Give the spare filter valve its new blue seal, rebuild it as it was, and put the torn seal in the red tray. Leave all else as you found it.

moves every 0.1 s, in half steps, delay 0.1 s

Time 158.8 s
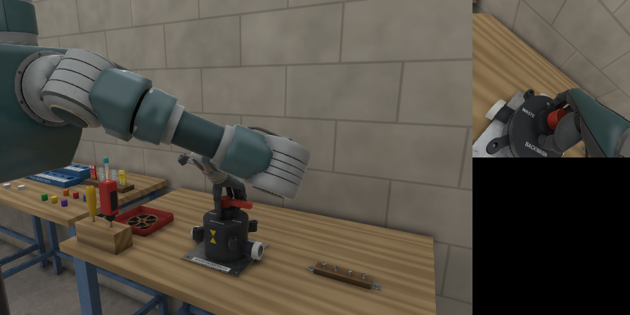C514 R492599488500600500553500585048t515512625i522575625m504575625r488569622l472590609e516539393

Rt500499500i500501500m500501500r500502500l500501499
Rt500498500i500502500m500502500r500503500l500502499
Rt500498500i500502500m500503500r500503500l500504499
R496500500t500495500i500507500m500507500r500507500l499507497
Rt500491500i500513500m500513500r500515500l499510495
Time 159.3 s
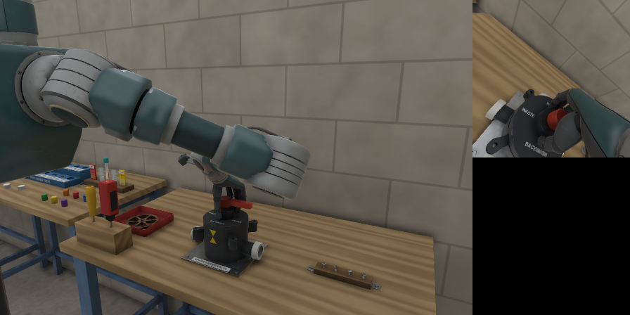C514 R493599488500600500553500585053t515509625i522577625m504577626r488572622l473590609e516539393

Rt500491500i499513500m500513500r500517500l500509496
Rt500496500r500514500l501503499
R498496499
R498482499i500501500l500498501
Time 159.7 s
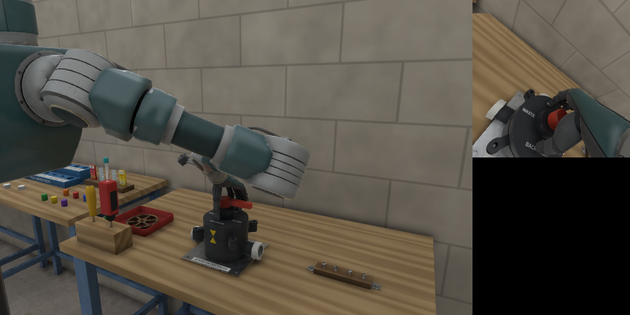C514 R492599488500600500553500585076t515500625i521591626m504592626r488590622l472601604e516539393

R498464499l500498501
R496448500l500498501
R497438501l500498501
R498442499l500497501
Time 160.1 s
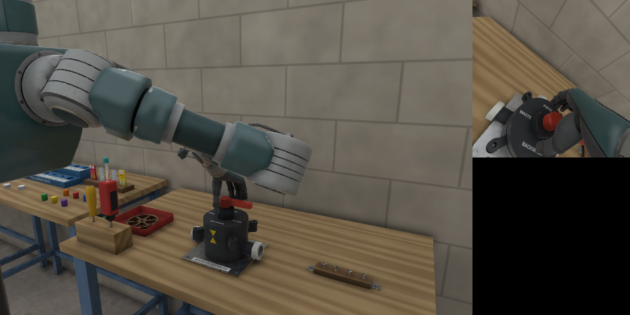C514 R492593488500600500553500585077t515501625i521592626m504592626r488593622l472597606e517537393

R498452499e509478501
R497472498e506484501
Rl500499501e502494501
Rl500500501
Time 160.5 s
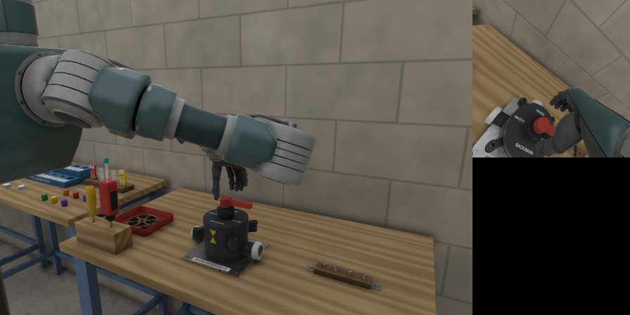C514 R492583488500600500553500585077t515501625i521592626m504592626r488593622l472594607e519533393

R497498501
hold
Rt500499500i499502500m500494499r500499500
Rt500495500i498507500m500477491r500482497l500494502
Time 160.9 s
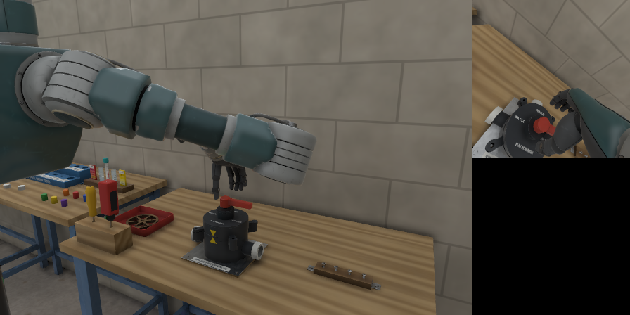C514 R492583488500600500553500585077t515501625i521592626m504592626r488593622l473592608e519533394

Rt500490499i496511499m501457470r501458480l503468499
Rt500489498i495510498m502461456r502452457l507448478
Rm501479465r502470454l505459456
Rl502483459
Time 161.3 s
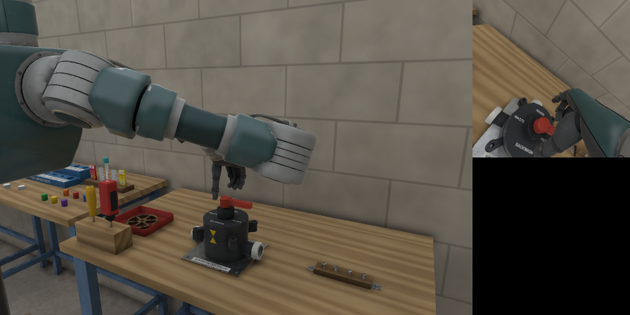C514 R492583488500600500553500585070t515491624i517604625m505549595r489549599l477555605e519533394

Rm501498493l499500476
Rm501500495l500500493
Rr500501496l501501495
Rr500501496
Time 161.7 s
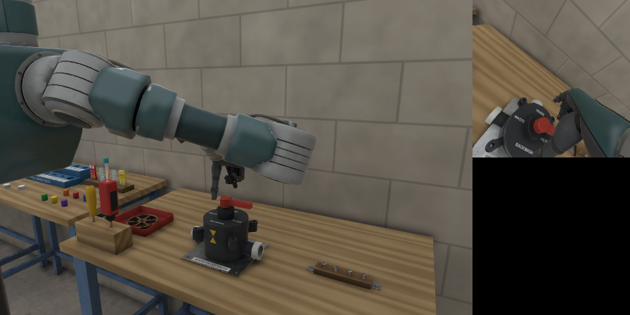C514 R492583488500600500553500585071t515488623i515605624m506543576r490539570l478539563e519533394

R499500497t500508502i500497501
R518506490499504497500t500514502i500492502
R540514479499508497500t500515500i500489502
R564524470498510499500t500511495i500487499
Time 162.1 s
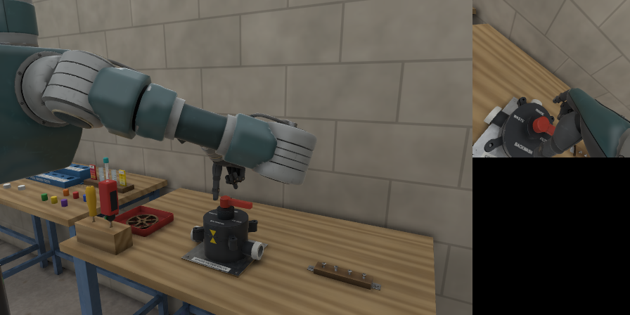C514 R494583487501600499553500585062t515495625i515602625m507544574r490540567l479539559e519533392

R579532461497512498500t500509489i500490494
R588534457498514496500t501511484i500490488e504478449
R590534458498514496500t501510487i501489484
R592532459498514496500t501512492i501490488
